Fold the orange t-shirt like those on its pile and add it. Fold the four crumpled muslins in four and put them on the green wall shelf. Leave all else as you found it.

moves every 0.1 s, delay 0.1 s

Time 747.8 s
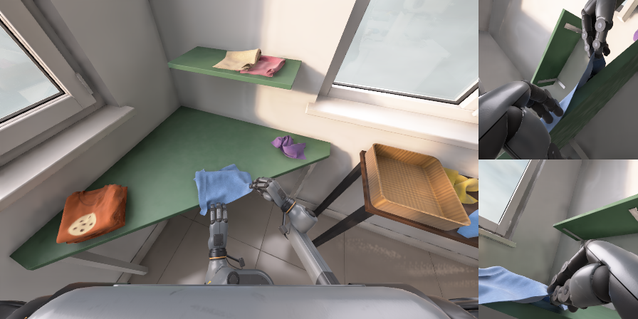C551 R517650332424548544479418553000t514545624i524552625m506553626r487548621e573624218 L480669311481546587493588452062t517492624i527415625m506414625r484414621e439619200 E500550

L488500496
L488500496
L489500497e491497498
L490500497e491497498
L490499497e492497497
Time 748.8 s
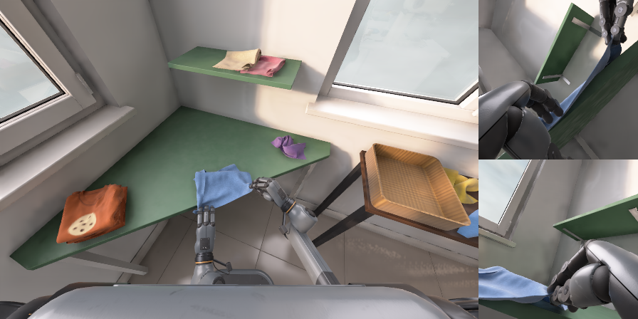C551 R517650332424548544479418553000t514545624i524552625m506553626r487548621e573624218 L469668307481546587493588452062t517492624i527415625m506414625r484414621e431615195 E500550

L490496498
L490496498
L490496498
L491495499
L491495501500499500500
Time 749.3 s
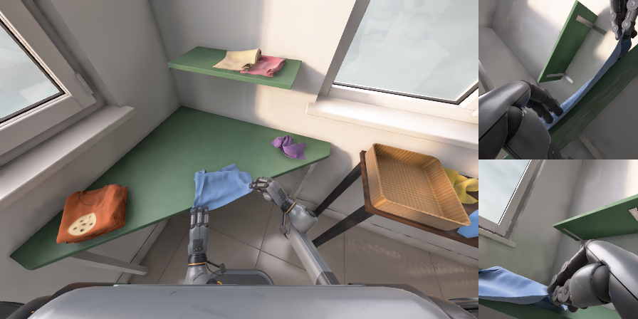C551 R517650332424548544479418553000t514545624i524552625m506553626r487548621e573624218 L463666306481546587493588452062t517492624i527415625m506414625r484414621e428613193 E500550

L491495502
L491495504
L492494505
L493496504
Lm500496501
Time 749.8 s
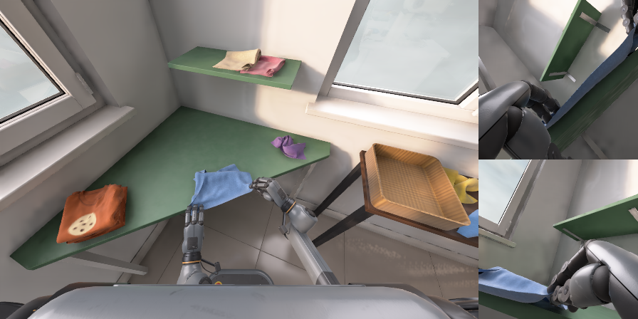C551 R517650332424548544479418553000t514545624i524552625m506553626r487548621e573624219 L459663307481546587493588452061t517492624i527415625m506416624r484414621e426611192 E500550

hold
hold
hold
hold
hold
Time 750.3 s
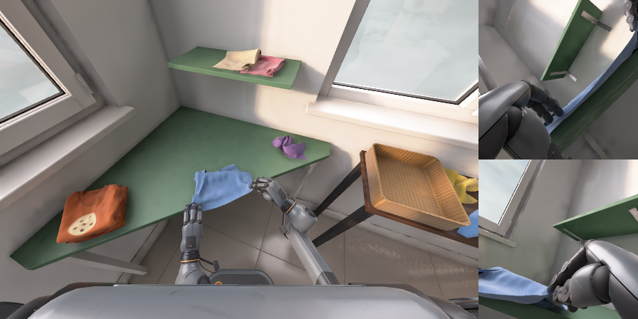C551 R517650332424548544479418553000t514545624i524552625m506553626r487548621e573624218 L458663307481546587494588452062t517493624i527414625m506413625r484414621e426611192 E500550

L499497503500503499500t500498500i500501500m500502500r500503500
L498494505499505498500t500495500i500504500m500505500r500505500
L497492506499504497500m500505500r500505500
L497493505500503498500t500495500i500504500m500505500r500505500
L498494505500502499500t500496500i500504500m500505500r500505500
